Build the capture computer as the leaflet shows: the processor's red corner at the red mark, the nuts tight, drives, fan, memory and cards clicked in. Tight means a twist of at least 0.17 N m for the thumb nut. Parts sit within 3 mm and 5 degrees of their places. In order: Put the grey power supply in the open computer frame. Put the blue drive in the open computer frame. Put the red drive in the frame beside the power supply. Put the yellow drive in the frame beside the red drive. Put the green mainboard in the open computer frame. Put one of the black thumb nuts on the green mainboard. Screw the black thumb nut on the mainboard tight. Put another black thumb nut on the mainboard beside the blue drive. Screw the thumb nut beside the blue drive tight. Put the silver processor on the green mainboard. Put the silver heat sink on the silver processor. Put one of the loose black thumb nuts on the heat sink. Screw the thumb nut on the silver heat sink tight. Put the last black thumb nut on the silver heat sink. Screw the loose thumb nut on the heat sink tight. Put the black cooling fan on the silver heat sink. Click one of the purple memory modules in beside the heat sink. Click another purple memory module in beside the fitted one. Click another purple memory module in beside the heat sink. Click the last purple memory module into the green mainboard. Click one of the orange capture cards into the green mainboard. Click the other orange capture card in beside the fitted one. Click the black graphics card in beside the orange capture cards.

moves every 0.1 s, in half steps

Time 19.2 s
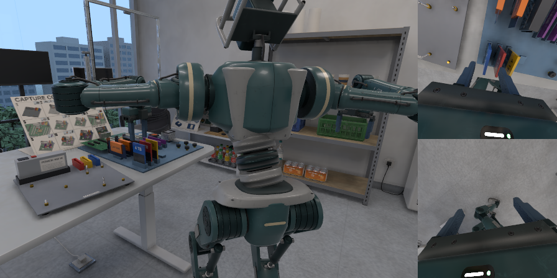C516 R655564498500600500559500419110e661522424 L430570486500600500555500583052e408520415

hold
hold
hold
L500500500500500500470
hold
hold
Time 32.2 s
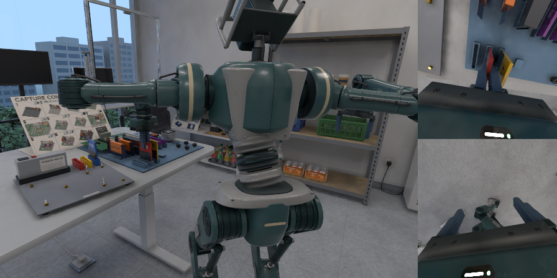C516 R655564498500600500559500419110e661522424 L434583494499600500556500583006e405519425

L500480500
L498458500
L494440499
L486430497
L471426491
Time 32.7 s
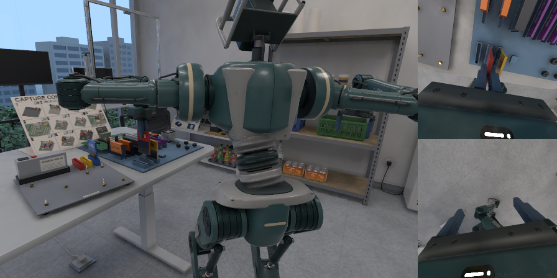C516 R655564498500600500559500419110e661522424 L432568493499600501556500583006e406518423

L452428485500502502500
Re498500500 L433438480500504502500e508512473
L419452479500504500500e510516474
L409464475498504500500
L404472473498506501500
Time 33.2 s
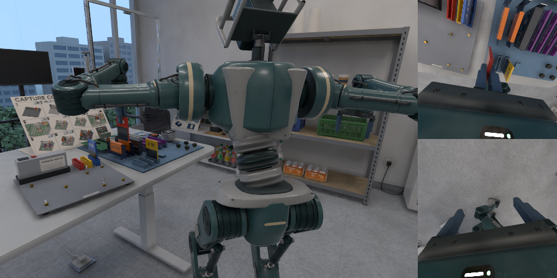C516 R655564498500600500559500419110e661521424 L411554487500600500559500581006e408521416

L404478473500508502500
L402480473500506502500
L402484473500506502500
L406490474500506502500e499502504
L421502477500506502500e500502502
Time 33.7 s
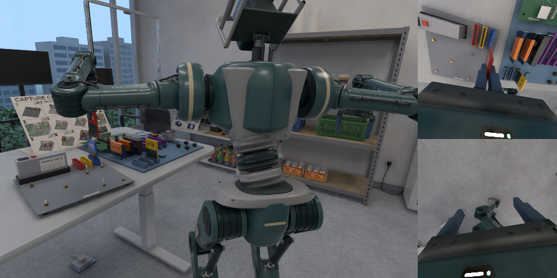C516 R655564498500600500559500419110e661521424 L388550481500600500564500577006e409521413

L436518483e500500502
L449542488500502502500e504502493
L457562490e504506491
L463566491
L471560491500502500500
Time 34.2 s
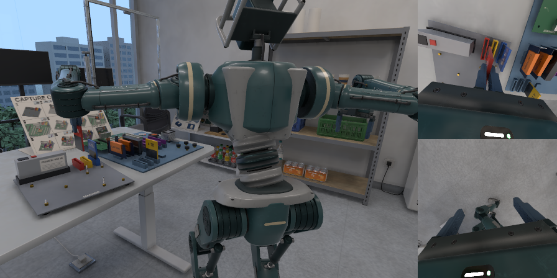C516 R655564498500600500559500419110e661521424 L373564477500600500566500576006e409522412

L479550493
L484540496
L490522498
hold
hold
hold
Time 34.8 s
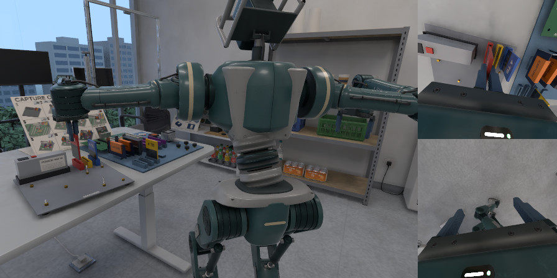C516 R655564498500600500559500419110e661521424 L370571476500600500566500575006e409521412

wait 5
L501502502
L501506502
L501510502
L501510502
L500510500
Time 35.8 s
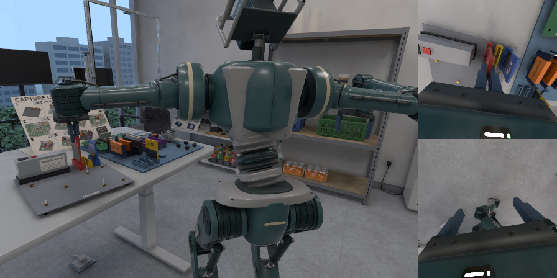C516 R655564498500600500559500419110e661521424 L370572476500600500566500575006e409521412

L500512500
L500512500
L500510500500500502500
L500510500
L500510500
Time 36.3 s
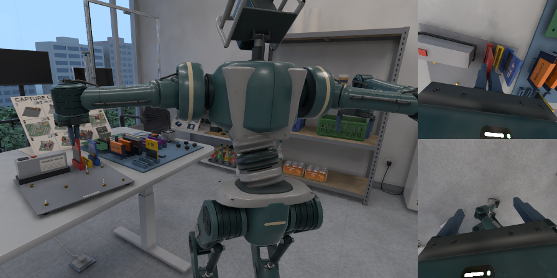C516 R655564498500600500559500419110e661521424 L370575476499600500566501575006e409521412

L500510500
L500510500
L500510500
L500512500
L500512500
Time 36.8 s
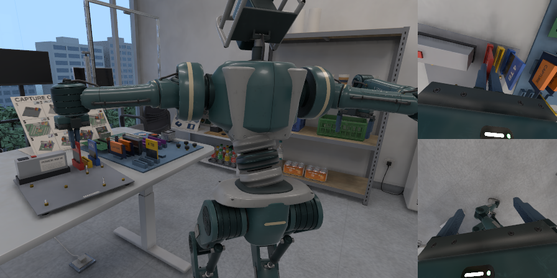C516 R655564498500600500559500419110e661521424 L370578476499600500566501575006e409521412

L500510500
L500510500
L500510500
L500508500
L500510500
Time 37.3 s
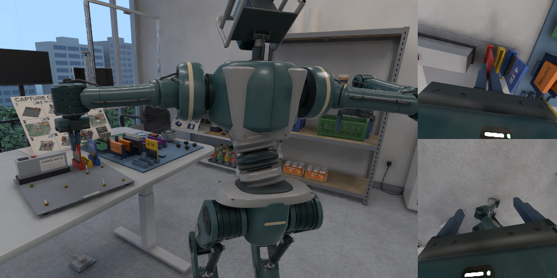C516 R655564498500600500559500419110e661521424 L370581476499600500566501575006e409521412

L500514500
L500518500
L498520500
hold
L500516500
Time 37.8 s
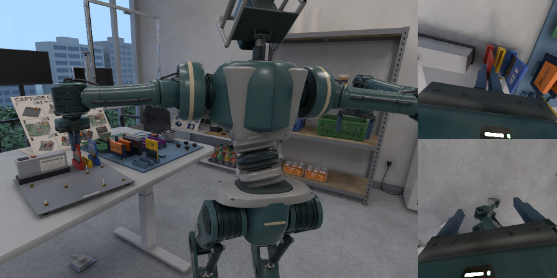C516 R656564498499600500559501419110e661521424 L370581476499600500566501575006e409521412

L500512500
L500508500
L500502500
L500500500
hold
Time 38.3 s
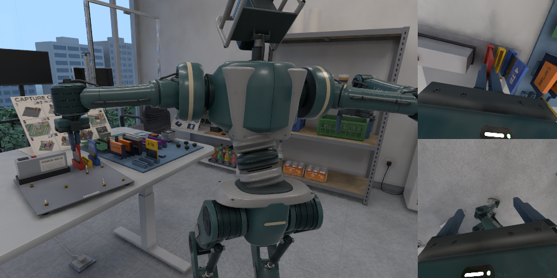C516 R655564498500600500559500419110e661521424 L370581476499600500566501575006e409521412

hold
L502500500500500500516
hold
L500500500
L498494500
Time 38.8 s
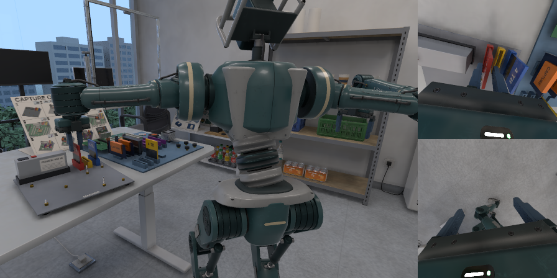C516 R655564498500600500559500419110e661521424 L370581476499600500566501575022e409521412

L502472500
L507448504
L517442506e500504500
L528454511e500506500
L551472518500498500500e503506495
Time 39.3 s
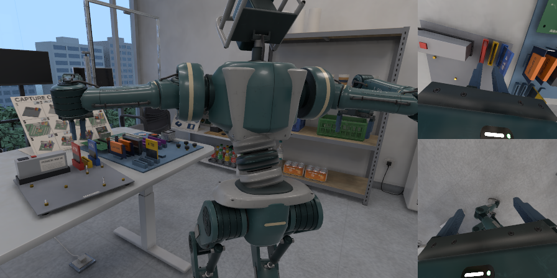C516 R655564498500600500559500419110e661521424 L375569478499600500566501575022e409522411

L574488526500496500500e500502498
L591498532500494498500
L598504536499494498500
L600506538500494498500
L602506538500494498500
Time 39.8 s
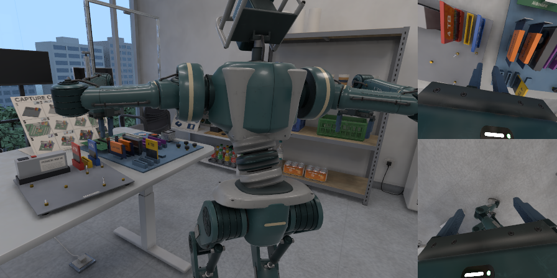C516 R655563498500600500559500419110e661522424 L401569487499600500562501579022e409521412

L604506537500494498500
L602506536500494498500
L598506536500494498500
L595504535500494498500
L583504530500496498500
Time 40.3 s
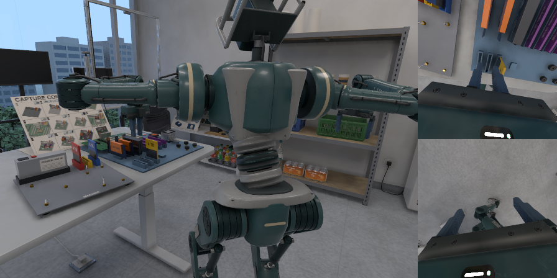C516 R655564498500600500559500419110e661522424 L428570497499600500557500582022e405518424

L570504527500496498500
L557502522
L543502516
L525502508
hold
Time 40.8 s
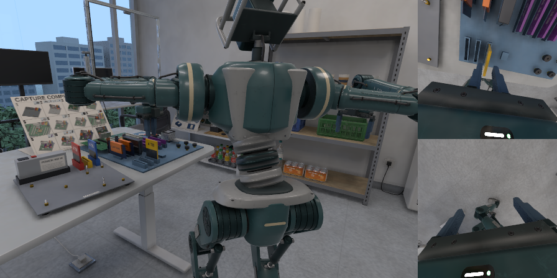C516 R655564498500600500559500419110e661522424 L440571501500600500556500583022e404517435

L500500500
hold
hold
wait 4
L500516500500498502500
L500534498
